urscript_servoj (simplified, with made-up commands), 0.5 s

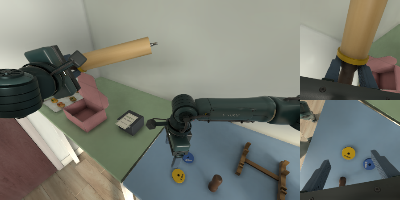R joints 86 41 -92 121 -97 84 -10, 376 -113 171, 4 5 -100, 100 1 4, 83. L joints 133 52 -120 136 -156 72 25, 510 181 462, 99 -3 -10, -11 -22 -97, 32. Torso joints 498. Base. Head -6 34. Camera 118 -9 584, 82 -8 -57, -10 -100 0
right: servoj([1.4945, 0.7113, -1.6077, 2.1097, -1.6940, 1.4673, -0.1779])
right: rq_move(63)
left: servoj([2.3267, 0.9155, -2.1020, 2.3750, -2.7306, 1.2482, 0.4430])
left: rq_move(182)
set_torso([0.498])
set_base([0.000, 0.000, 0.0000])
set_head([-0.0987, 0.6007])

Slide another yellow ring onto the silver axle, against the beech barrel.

right: servoj([1.3182, 0.8104, -1.7491, 2.0779, -1.9056, 1.3297, -0.2461])
left: servoj([2.3227, 0.9191, -2.0972, 2.3770, -2.7354, 1.2494, 0.4597])
left: rq_move(254)
set_base([0.000, 0.000, 0.0001])
